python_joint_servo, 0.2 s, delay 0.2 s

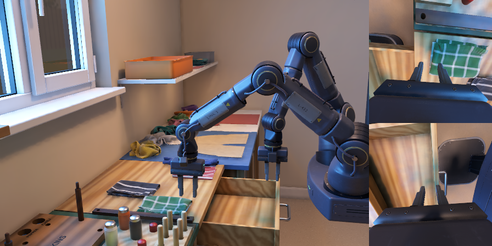R joints -52 43 -21 125 -5 25 -51, 311 -31 805, 0 0 -100, -100 0 0, 28. L joints -11 53 -20 72 -5 55 -88, 591 217 828, 3 0 -100, 100 0 3, 37. Torso joints 466. Base. Camera 290 1355 1353, 25 -94 -23, -97 -25 -4
right.servo_j([-0.899, 0.754, -0.370, 2.181, -0.091, 0.441, -0.883])
right.gripper.move(0.028)
left.servo_j([-0.189, 0.921, -0.345, 1.265, -0.095, 0.951, -1.537])
left.gripper.move(0.037)
torso.move(0.466)
base.move(0.000, 0.000, 0.000)

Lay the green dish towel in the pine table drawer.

right.servo_j([-0.784, 0.717, -0.412, 2.074, -0.110, 0.530, -1.027])
left.servo_j([-0.180, 0.942, -0.342, 1.256, -0.094, 0.937, -1.538])
